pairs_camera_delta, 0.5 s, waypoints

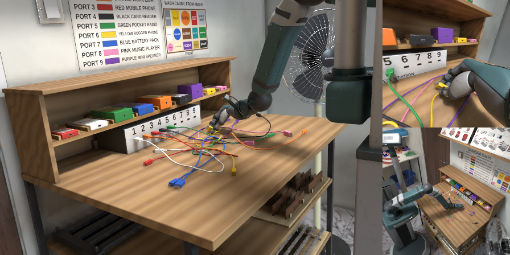R 79 4 1233, -60 72 35, 0 -43 90, 5, tips 14 37 125, 24 56 126, 6 59 126. Base. Camera 1117, -8 -96 -25

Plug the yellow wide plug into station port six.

position x=-16 y=+4 z=+2 rotation rx=+4.6 ry=-1.2 rz=+18.4 grip=-5 thumb thumb_x=+2 thumb_y=+12 thumb_z=-4 index index_x=-2 index_y=-7 index_z=-2 middle middle_x=+0 middle_y=-7 middle_z=-3 | base forward=+0 left=+0 turn_left=+0.0
